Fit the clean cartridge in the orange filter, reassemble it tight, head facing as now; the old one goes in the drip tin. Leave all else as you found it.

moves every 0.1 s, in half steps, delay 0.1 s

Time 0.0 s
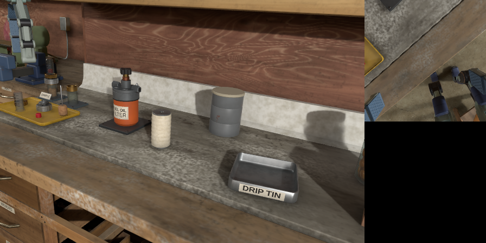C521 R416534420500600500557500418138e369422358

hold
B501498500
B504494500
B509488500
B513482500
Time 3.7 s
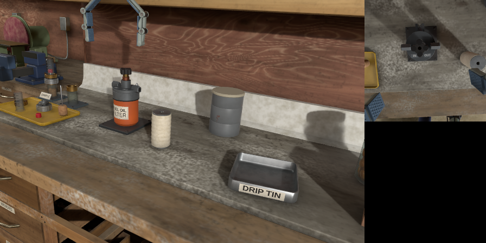C521 R459528455500600500596500472138e430441373

hold
hold
R504506511500526500460
R509512523500550500460
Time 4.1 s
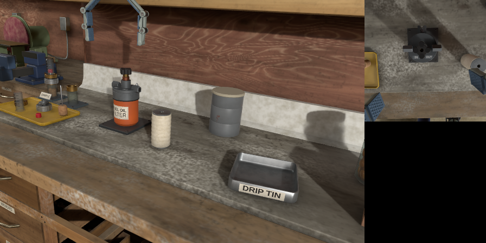C521 R459528456500600500595500470138e431441374

R513520530500564500460
R515522532500572500460
R515520532500576500460
R513520534500576500460
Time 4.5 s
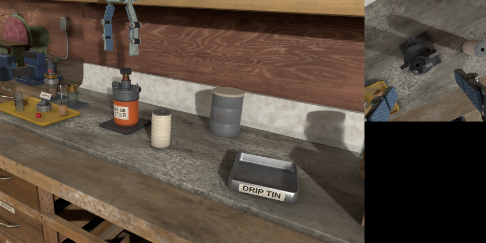C521 R462531461500600500574500433101e431447380

R513518530502568500469
R512516526502556500500
R507508515502534500500
hold
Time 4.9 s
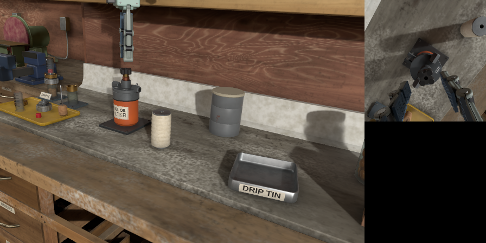C521 R465535468500600500529500404055e431455387

hold
hold
hold
R499524496500494500500
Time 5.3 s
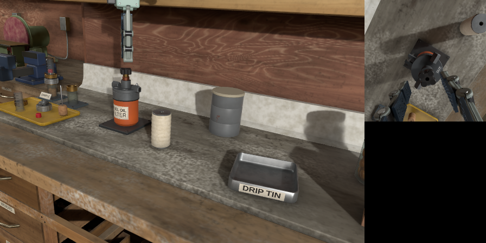C521 R465535468500600500527500404055e431455387

R496546493500488500500
R497550495500490500500
R498538498
R500522498
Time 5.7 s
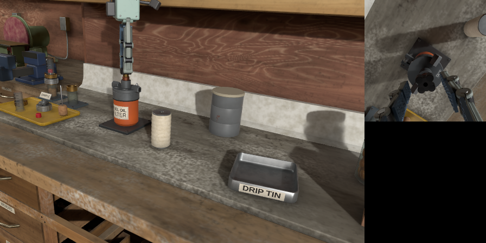C521 R464544467500600500533500406055e431455388

hold
hold
R500498500500500500460
R500500500500500500460
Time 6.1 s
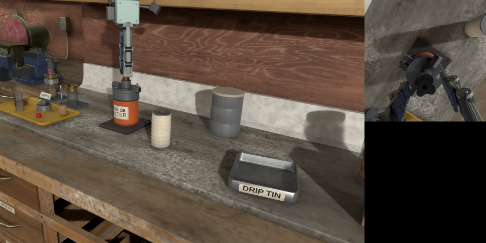C521 R464546467500600501533501406055e431456388

R500500500500500500460
R500500500500500500460
R500500500500500500463
hold
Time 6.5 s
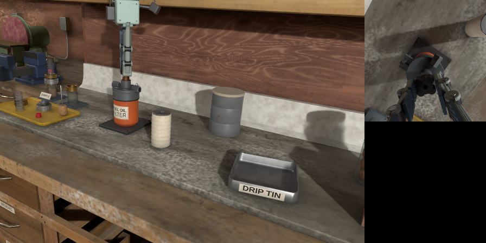C521 R464546467500600500533501406031e431456388

hold
hold
hold
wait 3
R502500500500474500500
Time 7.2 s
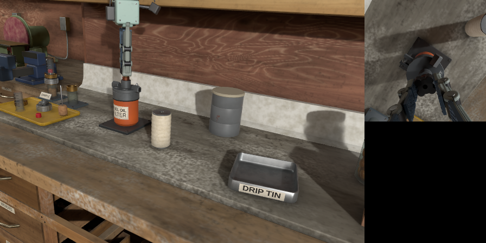C521 R464546467500600500533501406030e431456388

R502500500500444500500
R502500500500418500500
R502500500500400500500
R502500500500392500500
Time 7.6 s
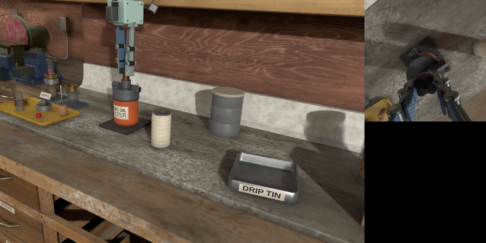C521 R464546467500600500565500424030e433456387

R500500500500390500500
R500500500500388500500
R500500500500390500500
R500500500500388500500
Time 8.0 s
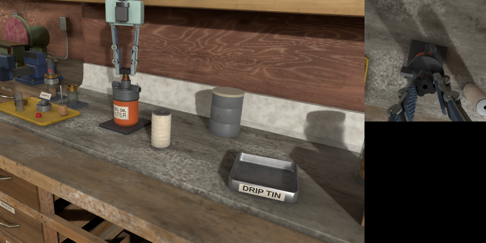C521 R464546467500600500600500507030e438456385

R500500500500390500500
R500500500500388500500
R500500500500388500500
R500500500500388500500
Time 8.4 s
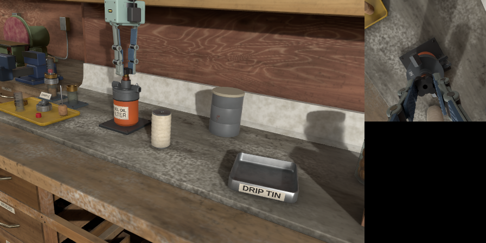C521 R464546467500600500562500579030e442457384

R500500500500388500500
R500500500500390500500
R500500500500392500500
R500500500500412500500
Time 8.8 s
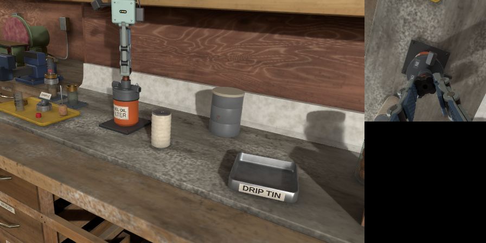C521 R464546467500600500483500599030e446459382

R500500500500434500500
R500500500500464500500
R500500500500488500500
hold
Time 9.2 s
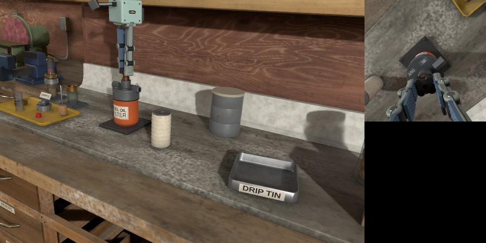C521 R464546467500600500445500584030e449460382

hold
R500500500500504500518
R500500500500512500500
R500500500500536500500
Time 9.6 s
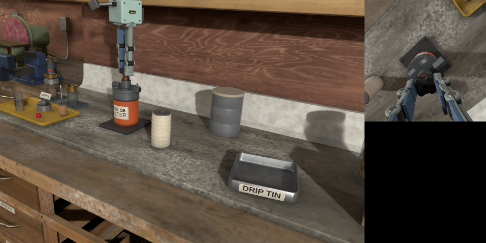C521 R464546467500600500446500584037e449460382

R500500500500562500500
R500500500500586500500
R500500500500602500500
R500500500500610500500
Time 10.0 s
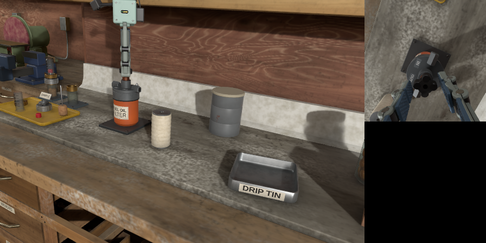C521 R464546467500600500495500600048e447459382

R500498500500612500500
R500498500500610500500
R500500500500610500500
R500502500500612500500
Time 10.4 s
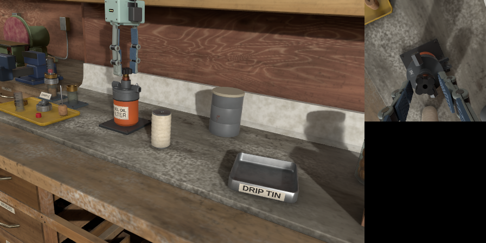C521 R464545467500600500571500571048e442457384

R500500500500612500500
R500500500500610500500
R500500500500612500500
R500500500500610500500
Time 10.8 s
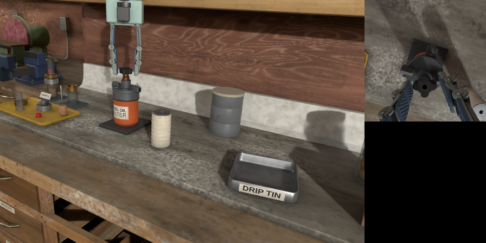C521 R464546467500600500600500494048e438456385

R500500500500610500500
R500500500500612500500
R500500500500612500500
R500500500500612500500
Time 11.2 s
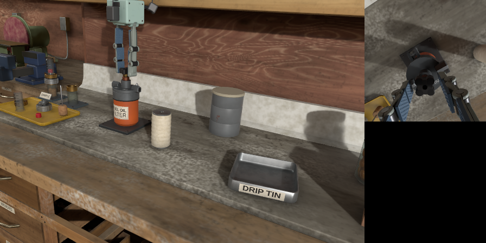C521 R465546467500600500571500429048e433456387

R500500500500612500500
R498500500500610500500
R500500500500610500500
R500500500498610500500
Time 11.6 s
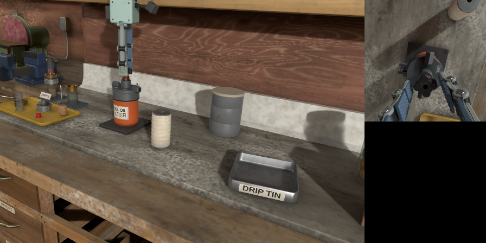C521 R464545467500600500484500401048e429456389

R500500500500608500500
R500500500500592500500
R500500498500574500500
R500500500500544500500
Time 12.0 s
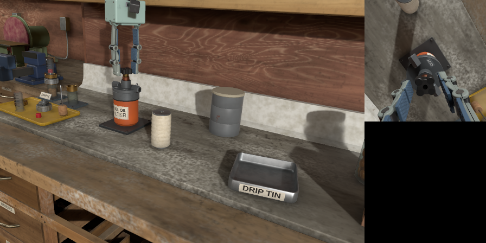C521 R464545467500600500421500438048e425457391

hold
hold
hold
R500500500500496498460
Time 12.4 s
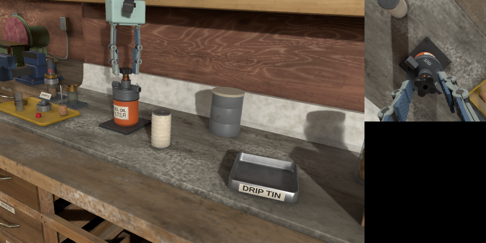C521 R464545467500600500414500449048e424457391

R500500500500488500460
R500500500500464500460
R502500500500438500465
R500500500500414500500
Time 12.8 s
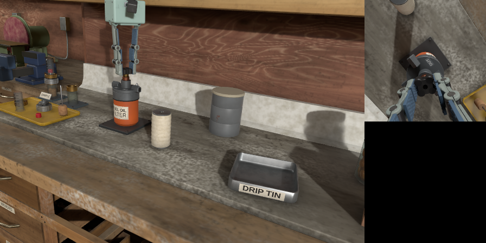C521 R464545467500600500425500433030e425457391

R500500500500398500500
R500500500500390500500
R500500500500388500500
R500500500500388500500
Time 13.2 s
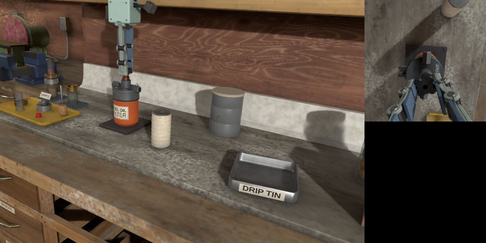C521 R464545467500600500482500402030e428456389

R500500500500390500500
R500500500500390500500
R500500500500388500500
R500500500500390500500
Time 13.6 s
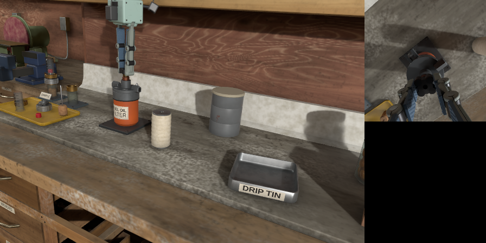C521 R464545467500600500569500428030e433456387

R500500500500390500500
R500500500500388500500
R500500500500390500500
R502500500500390500500
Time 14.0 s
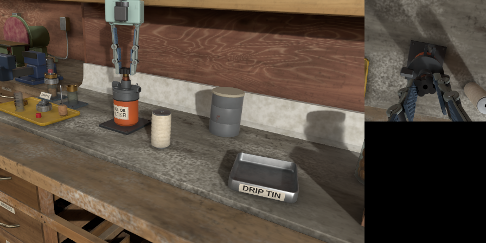C521 R464545467500600500600500493030e437456385

R502500500500390500500
R502500500500390500500
R502500500500388500500
R502500500500388500500
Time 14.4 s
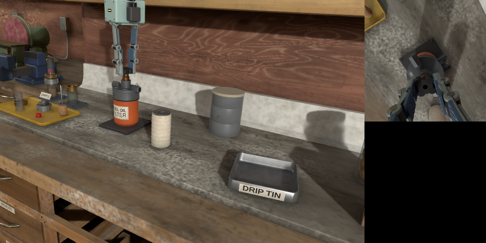C521 R464545467500600500573500569030e442457384

R502500500500388500500
R502500500500388500500
R502500500500392500500
R502500500500408500500
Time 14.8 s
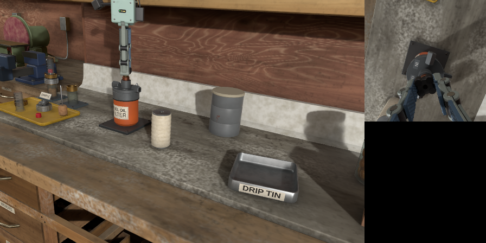C521 R464545467500600500487500599030e446458382

R502500500500426500500
R502500500500458500500
R502500500500486500500
hold
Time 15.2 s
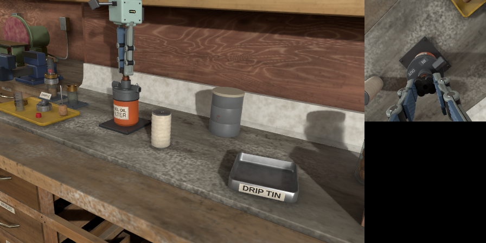C521 R464545467500600500446500584030e449460382

hold
R502500500500504500518
R502500500500514500500
R500500500500538500500
R498500500500562500500
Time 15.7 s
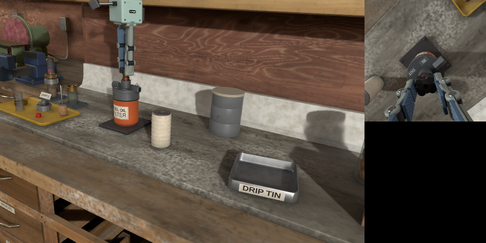C521 R465545467500600500448500585038e449460381

R498500500500586500500
R498500500500602500500
R498500500500608500500
R500500500500610500500
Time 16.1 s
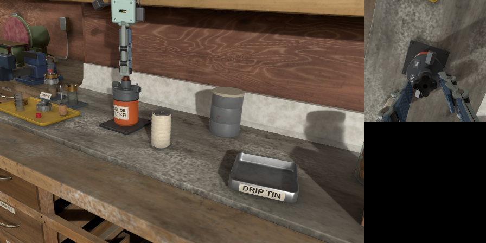C521 R464545467500600500506500600048e446458382

R500500500500610500500
R500500500500612500500
R500500500500612500500
R500500500500612500500
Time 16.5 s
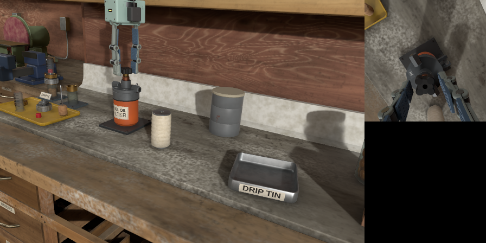C521 R464545467500600500578500563048e441457384

R500500500500610500500
R500500500500610500500
R500500500500612500500
R500500500500610500500
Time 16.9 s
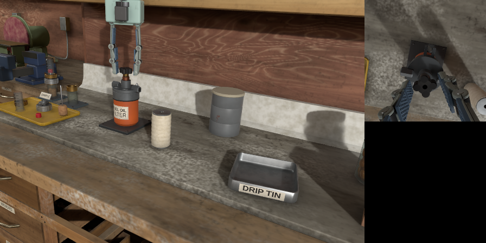C521 R464545467500600501600500494048e437456385

R500500500500612500500
R500500500500612500500
R500500500500610500500
R500500500500610500500
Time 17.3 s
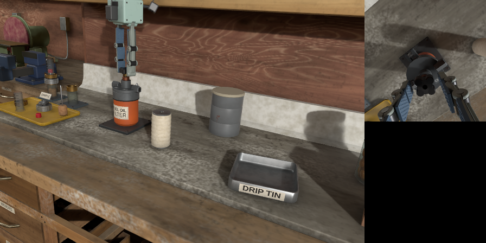C521 R464545467500600500554500416048e432456387

R500500500500612500500
R498500500500612500500
R500500500500612500500
R500500500500608500500
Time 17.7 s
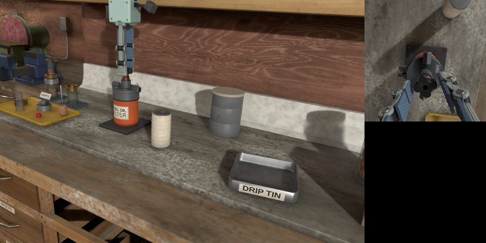C521 R464545467500600500474500404048e428456389

R500500500500594500500
R500500500500574500500
R500500500500542500500
hold
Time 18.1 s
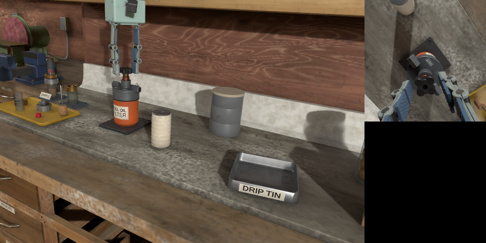C521 R464545467500600500417500444048e425457391

hold
hold
R500500500500496500460
R500500500500488500460
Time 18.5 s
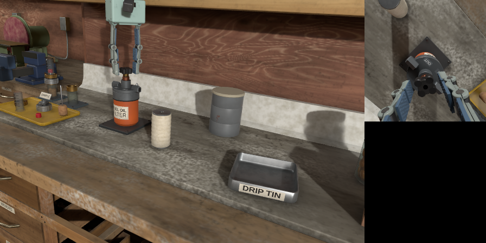C521 R464545467500600500414500449048e424457391

R500500500500464500460
R500500500500438500462
R500500500500414500500
R500500500500398500500
